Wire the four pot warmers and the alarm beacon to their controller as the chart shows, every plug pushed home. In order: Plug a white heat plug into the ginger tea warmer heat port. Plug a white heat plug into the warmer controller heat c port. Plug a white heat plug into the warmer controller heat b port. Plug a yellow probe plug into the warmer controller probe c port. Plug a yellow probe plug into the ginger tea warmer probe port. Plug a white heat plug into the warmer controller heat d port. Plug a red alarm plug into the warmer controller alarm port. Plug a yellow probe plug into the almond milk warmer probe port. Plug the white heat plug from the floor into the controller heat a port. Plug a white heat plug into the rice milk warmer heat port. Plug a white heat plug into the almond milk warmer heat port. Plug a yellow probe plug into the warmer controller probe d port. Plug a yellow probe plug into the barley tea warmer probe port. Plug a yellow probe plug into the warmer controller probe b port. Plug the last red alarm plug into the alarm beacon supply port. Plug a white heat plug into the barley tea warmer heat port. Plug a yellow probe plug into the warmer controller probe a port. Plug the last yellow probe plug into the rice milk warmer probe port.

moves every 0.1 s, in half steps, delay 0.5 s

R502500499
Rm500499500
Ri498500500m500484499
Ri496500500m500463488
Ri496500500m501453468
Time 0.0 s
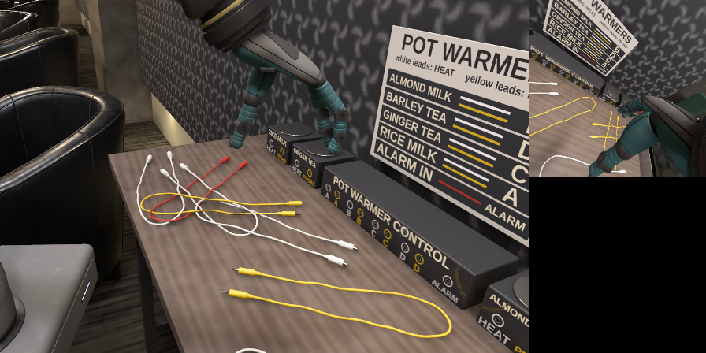C527 R504540354500600500600500509081t513490603i518589604m503590605e400501345

Ri497500500m502464463
Rm501483472
hold
Rm500498494
Rm500500496
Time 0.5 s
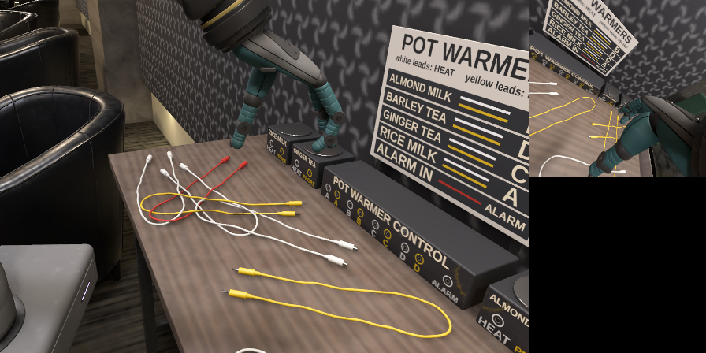C527 R504540354500600500600500509065t513490603i514589604m504546585e400501345

R506500501t500506501i500495501
R511500505t500509500i499490498
R513500505t500512495i500488494
Rt500513488i500487486
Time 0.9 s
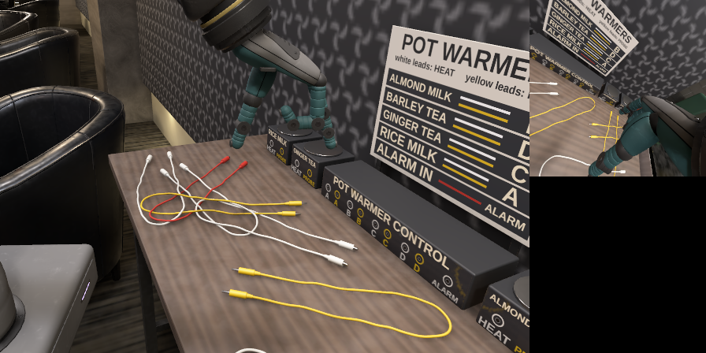C527 R504540354500600500600500509060t513489603i513589604m505536564e400501345

R504500501t500511488i500489489
Rt500511491i500490493
Rt501511495i501490498
Rt501509498i502489500
